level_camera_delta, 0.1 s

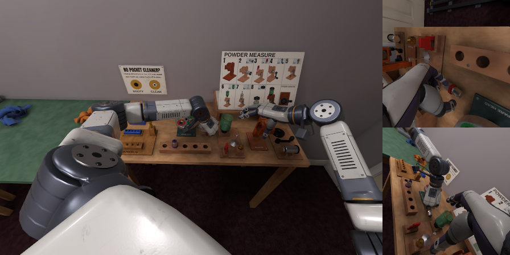R 242 429 412, -26 94 22, -71 -34 62, 96, tips 15 -12 123, 21 106 124, 4 106 125, -13 107 122, -28 104 102. L 75 602 545, -14 80 58, -80 -44 41, 22, tips 16 -21 124, 15 -73 126, 6 -44 74, -10 -40 66, -21 -39 59. Base. Head 42 47. Camera 1485, 0 73 69, 100 0 0

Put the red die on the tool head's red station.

R500500500 L500497501501453478500t500500500i500500500m500500500r500500500l500500500 B500500500 E499500
